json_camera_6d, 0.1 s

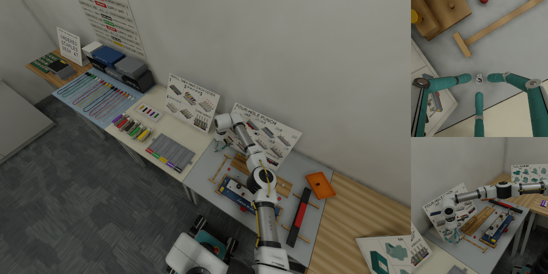R 91 74 1132, 1 53 85, -100 -4 3, 33, tips 0 -23 200, 19 12 200, -20 11 200. Base. Camera 1043, 0 -53 -85
{"arm": {"position": [0.091, 0.074, 1.132], "rotation": [-0.051, 0.847, -0.529, -0.999, -0.040, 0.032], "gripper": 0.033, "thumb": [0.000, -0.023, 0.200], "index": [0.019, 0.012, 0.200], "middle": [-0.020, 0.011, 0.200]}, "base": [0.000, 0.000, 0.000]}

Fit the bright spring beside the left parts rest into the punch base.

{"arm": {"position": [0.091, 0.078, 1.140], "rotation": [-0.051, 0.847, -0.528, -0.999, -0.040, 0.032], "gripper": 0.033, "thumb": [0.000, -0.023, 0.200], "index": [0.020, 0.012, 0.200], "middle": [-0.019, 0.010, 0.199]}, "base": [0.000, 0.000, 0.000]}
